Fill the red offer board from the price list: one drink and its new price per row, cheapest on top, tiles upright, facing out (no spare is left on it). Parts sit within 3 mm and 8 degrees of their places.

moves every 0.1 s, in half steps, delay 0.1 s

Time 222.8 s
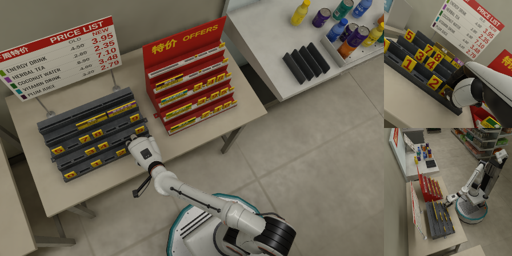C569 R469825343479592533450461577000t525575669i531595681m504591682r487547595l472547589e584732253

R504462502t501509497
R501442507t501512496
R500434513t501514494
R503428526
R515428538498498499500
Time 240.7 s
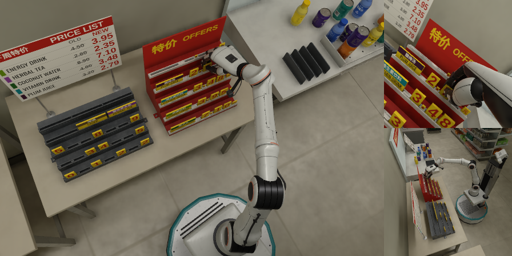C569 R547788427477594525441466573000t525577670i531598682m503591683r487547595l472547589e582738286

Rt498487503i500504500m500507500
Rt498485503i500505500m500509500
Rt498487503m500509501
Rt499500500i499503499m501503498
Rt501507499i499505499m502502498
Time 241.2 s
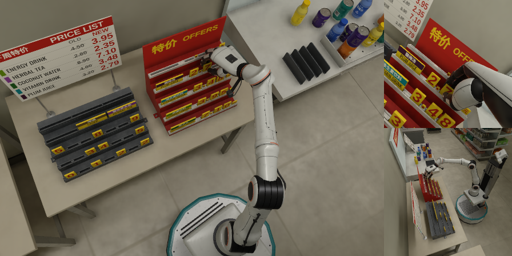C569 R547788427477594525440466573018t523562673i531603681m503600683r487547595l472547589e582738286

Ri499504499
Rt501505499i499501499m501500498
Rm501501498
R499498497i500497499m501502498
Ri500498499m500500499
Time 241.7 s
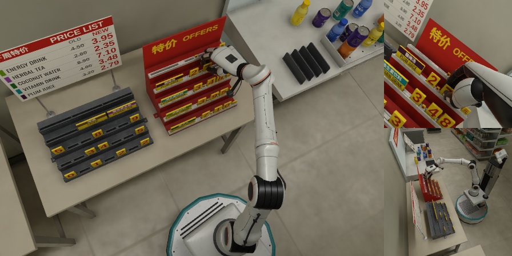C569 R547788427477594525441466573013t524569672i530605680m505600679r487547595l472547589e582738286

hold
Rm499498500
R501496498
R501478498m500499500
R500462496m501501500
R495456491
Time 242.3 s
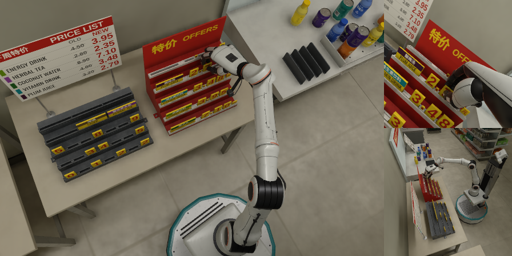C569 R547785427477594525441466573011t524569672i530603679m505599678r487547595l472547589e582738286

R487466485
R470472470
R453480454502502501500
R436484439503504499500
R425488429503504499500
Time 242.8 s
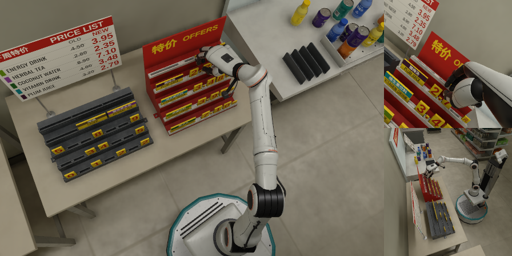C569 R539778419477594526442465573012t524569672i530603679m506600678r487547595l472547589e581736280

R419494427
R418500424502504501500
R416506425
R416508425502504501500
R414514429502504501500
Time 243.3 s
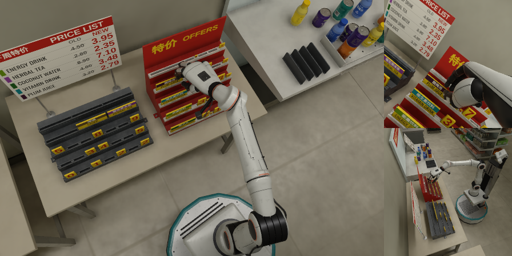C569 R517778400478593529444464575012t524569672i530603679m506600678r487547595l472547589e580733261

R412518432502504501500
R413526437
R413534440501502503500
R416540448501504503500
R418544453
